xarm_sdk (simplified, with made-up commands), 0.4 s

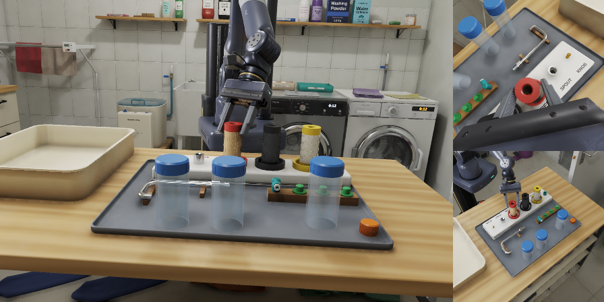R 548 -127 124, 40 -41 -82, -71 -71 0, 50. Camera 1370 -334 318, -93 22 -28, 22 98 3
arm.set_servo_cartesian([548.2, -127.0, 124.3, 179.7, -35.2, -44.8])
arm.set_gripper_position(389)

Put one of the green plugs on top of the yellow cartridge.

arm.set_servo_cartesian([549.4, -126.7, 142.6, 179.7, -35.1, -44.8])
arm.set_gripper_position(406)
